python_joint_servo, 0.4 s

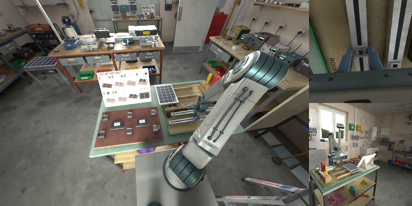R joints 56 36 21 124 -30 25 -102, 381 -255 36, -1 0 -100, 100 0 -1, 30. Torso joints 609. Base. Camera 0 137 737, 64 -11 -76, -17 -99 0
arm.servo_j([0.980, 0.637, 0.366, 2.157, -0.524, 0.443, -1.773])
arm.gripper.move(0.030)
torso.move(0.609)
base.move(0.000, 0.000, 0.000)

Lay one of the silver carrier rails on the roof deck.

arm.servo_j([1.018, 0.568, 0.423, 2.167, -0.477, 0.506, -1.804])
arm.gripper.move(0.020)
